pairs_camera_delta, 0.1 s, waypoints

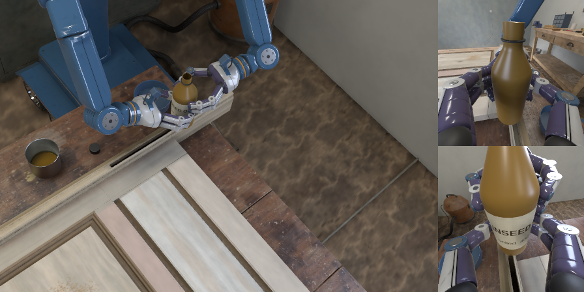R -98 -105 1377, 75 -16 64, 51 76 -41, 55, tips 0 -35 145, 12 36 146, -12 37 146. L -84 -131 1343, -86 47 -22, -51 -75 42, 59, tips 0 39 145, 12 -37 146, -12 -37 147. Camera 1315, 15 -50 -85

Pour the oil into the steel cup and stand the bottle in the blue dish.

R: position x=+0 y=+0 z=+0 rotation rx=-0.6 ry=+0.1 rz=-0.3 grip=-14 thumb thumb_x=+0 thumb_y=+38 thumb_z=-15 index index_x=+0 index_y=-33 index_z=-9 middle middle_x=+0 middle_y=-32 middle_z=-8 | L: position x=+0 y=+0 z=+0 grip=+13 thumb thumb_x=+0 thumb_y=+9 thumb_z=+0 index index_x=+0 index_y=-10 index_z=+0 middle middle_x=+0 middle_y=-10 middle_z=+0
